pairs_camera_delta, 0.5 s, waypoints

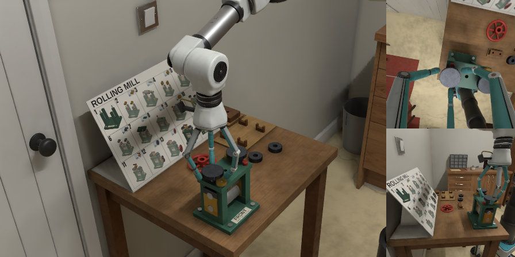R 50 108 1305, 6 84 54, 86 -32 40, 64, tips 0 -38 199, 33 19 199, -33 19 199. Base. Camera 972, -6 -84 -54

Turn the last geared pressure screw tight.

position x=-1 y=+0 z=+0 rotation rx=-3.8 ry=-60.9 rz=-39.2 grip=+1 thumb thumb_x=+0 thumb_y=+0 thumb_z=+0 index index_x=+0 index_y=+0 index_z=+0 middle middle_x=+0 middle_y=+0 middle_z=+0 | base forward=+0 left=+0 turn_left=+0.0
